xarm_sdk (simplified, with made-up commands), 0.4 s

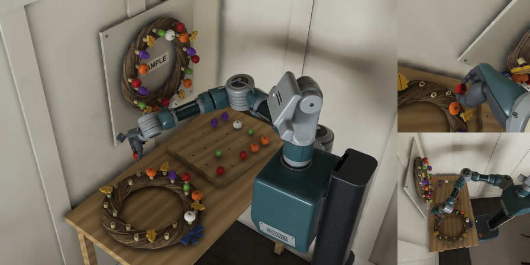R 682 -87 150, 2 0 -100, 90 -43 2, 16, tips 15 24 124, 15 68 125, 7 44 65, -10 42 58, -22 40 53. Base. Camera -247 903 1317, 43 -65 -62, -83 -56 0
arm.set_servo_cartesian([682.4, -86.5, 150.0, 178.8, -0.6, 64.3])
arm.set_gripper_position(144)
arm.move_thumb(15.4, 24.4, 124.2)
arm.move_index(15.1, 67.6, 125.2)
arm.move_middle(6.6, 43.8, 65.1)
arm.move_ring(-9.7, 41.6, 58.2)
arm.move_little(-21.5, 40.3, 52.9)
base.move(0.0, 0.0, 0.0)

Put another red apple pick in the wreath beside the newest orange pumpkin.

arm.set_servo_cartesian([687.6, -87.7, 141.1, 178.5, -0.8, 64.4])
arm.set_gripper_position(12)
arm.move_thumb(15.7, 30.9, 122.9)
arm.move_index(15.9, 61.3, 123.8)
arm.move_middle(6.5, 43.8, 65.1)
arm.move_ring(-9.7, 41.7, 58.0)
arm.move_little(-21.1, 39.8, 53.5)
base.move(0.0, -0.2, 0.0)
